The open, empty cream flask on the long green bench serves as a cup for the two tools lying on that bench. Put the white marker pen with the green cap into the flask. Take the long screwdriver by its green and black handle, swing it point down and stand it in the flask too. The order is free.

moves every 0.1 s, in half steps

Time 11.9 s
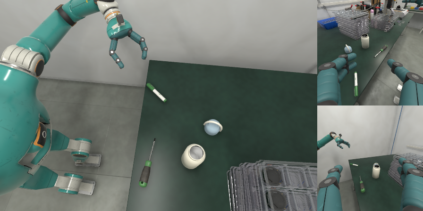C563 R473609221552507585585488449126t500425646i512574647m488574647e402668171 L480629363543550425413503452069t500548646i512462647m488462647e396640436

L550546495529490521500t500491500i500505500m500505500
L546544494529492521500t500491500i500504500m500504500
L543544496529492521500t500490500
L541542495527492521500t500497499i500505499m500505499
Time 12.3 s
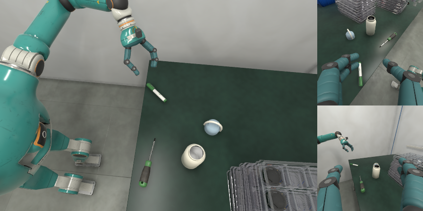C563 R473609221552507585585488449126t500425646i512574647m488574647e402668171 L490640362537571440415500447053t500537646i512467647m488467647e405620435

L540542493529492521500t500486497i500512497m500512497
L538540494529492519500t500495499i500503499m500503499
L535540496529492519500t500499501i500496501m500496501e549386429
L533542496529492521500t500504501
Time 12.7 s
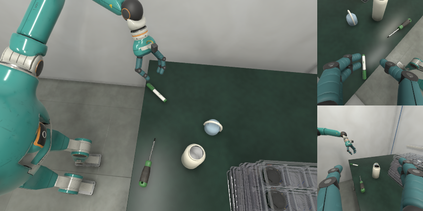C563 R473609221552507585585488449126t500425646i512574647m488574647e402668171 L498649362528587459419499442045t500532645i512470646m488470646e414593423

L532544493529492521500
L530544493527492521500
L528544493527492521500
L527546495529492521500e567488418
